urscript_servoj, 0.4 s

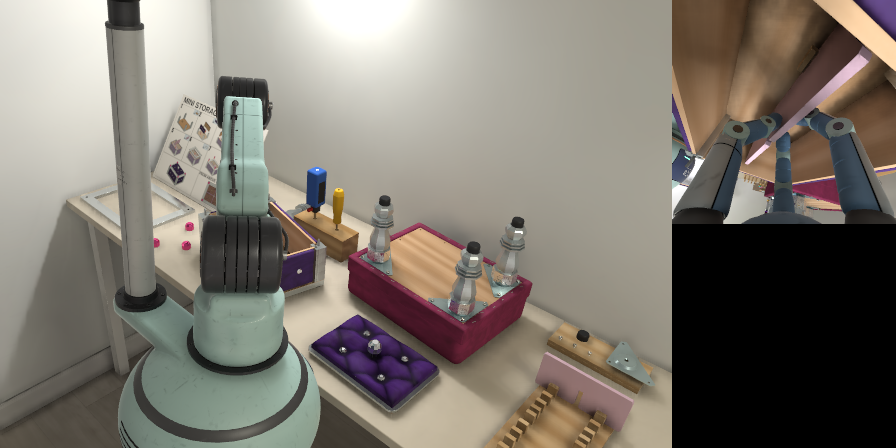R joints -50 64 63 -11 70 71, 384 417 100, -10 -33 -94, 97 -25 -1, 16, tips 0 -11 148, 17 8 147, -16 8 147. Torso joints 321. Base. Camera -473 -566 903, 66 55 -51, 66 -75 6
servoj([-0.8738, 1.1143, 1.0947, -0.1993, 1.2273, 1.2354])
rq_move(227)
set_thumb([0.000, -0.011, 0.148])
set_index([0.017, 0.008, 0.147])
set_middle([-0.016, 0.008, 0.147])
set_torso([0.321])
set_base([0.000, 0.000, 0.0000])

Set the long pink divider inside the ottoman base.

servoj([-0.8740, 1.1141, 1.0957, -0.1996, 1.2266, 1.2355])
rq_move(230)
set_thumb([0.000, -0.009, 0.147])
set_index([0.017, 0.009, 0.147])
set_middle([-0.016, 0.009, 0.147])
